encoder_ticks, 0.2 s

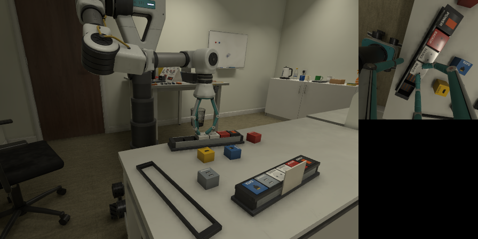R joints 55 6 -96 108 53 -92 113, 349 153 59, 1 0 -100, 98 -17 1, 49, tips 0 -53 200, 17 9 198, -18 9 198. Torso joints 428. Camera 964 -264 337, -85 43 -29, 44 90 2
2678,2121,955,3280,2654,998,3335,49,0,-53,200,17,9,198,-18,9,198,428

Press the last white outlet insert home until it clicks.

2665,2121,944,3255,2645,1020,3322,49,0,-53,199,17,11,201,-17,11,200,427
